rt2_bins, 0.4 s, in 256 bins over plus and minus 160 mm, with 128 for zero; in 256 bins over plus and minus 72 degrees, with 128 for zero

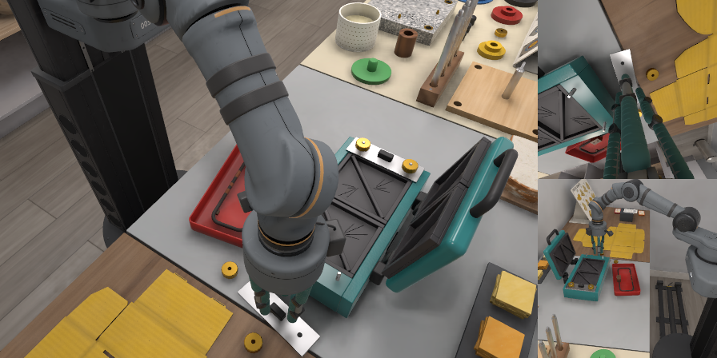R 626 -280 50, 0 0 -100, 30 -95 0, 33. Base. Camera 748 -508 647, -35 54 -77, 84 55 1

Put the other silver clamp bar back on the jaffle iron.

0 128 128 127 128 128 129 189 128 128 128
